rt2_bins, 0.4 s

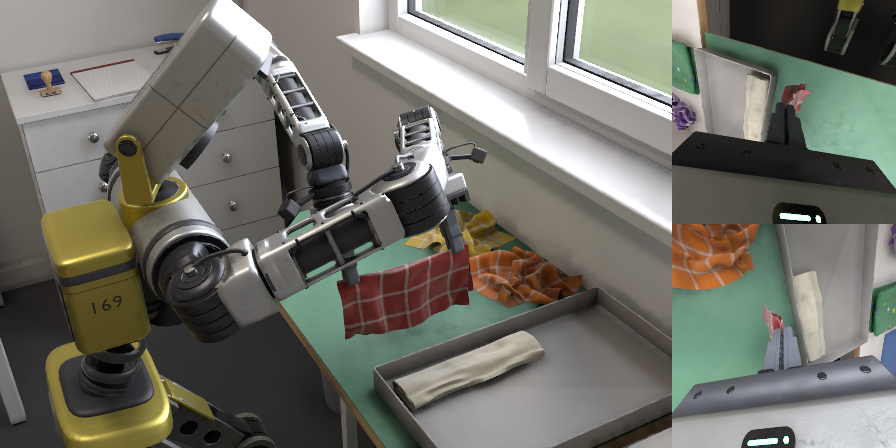R 503 -118 156, 9 -42 -90, 0 -91 42, 2. L 305 -117 158, 0 -42 -91, 1 91 -42, 2. Base. Camera -143 -1078 875, 35 79 -50, 90 -43 -5

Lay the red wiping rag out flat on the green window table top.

0 127 128 116 128 128 128 255 128 128 117 128 128 128 255 128 128 128
